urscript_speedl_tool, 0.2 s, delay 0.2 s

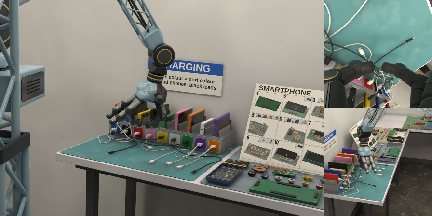R -51 401 1629, -19 98 6, -94 -17 -29, 13, tips 0 -19 158, 30 123 158, 0 17 160, -30 124 157. Camera 495, 1 20 98, 100 -5 0

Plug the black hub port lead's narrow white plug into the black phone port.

speedl(in_tool([-0.007, -0.066, 0.084, 0.08, 0.11, -0.34]), a=5)
rq_move(233)
set_thumb([0.000, 0.000, 0.000])
set_index([0.000, 0.000, 0.000])
set_middle([0.000, 0.000, 0.000])
set_ring([0.000, 0.000, 0.000])
